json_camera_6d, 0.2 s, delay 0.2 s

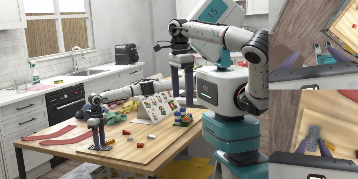R -183 305 1718, 8 98 20, 40 -21 89, 47. L 180 31 1191, 8 98 20, -22 -18 96, 128. Base. Camera 657, -8 -98 -20
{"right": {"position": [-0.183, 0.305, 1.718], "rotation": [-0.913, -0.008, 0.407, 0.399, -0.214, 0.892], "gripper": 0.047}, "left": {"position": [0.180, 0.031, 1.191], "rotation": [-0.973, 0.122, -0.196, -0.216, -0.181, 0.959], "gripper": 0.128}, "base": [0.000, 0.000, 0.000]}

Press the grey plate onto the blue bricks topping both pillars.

{"right": {"position": [-0.180, 0.282, 1.715], "rotation": [-0.905, -0.015, 0.426, 0.419, -0.213, 0.883], "gripper": 0.036}, "left": {"position": [0.180, 0.031, 1.191], "rotation": [-0.973, 0.122, -0.196, -0.216, -0.181, 0.959], "gripper": 0.128}, "base": [0.000, 0.000, 0.000]}
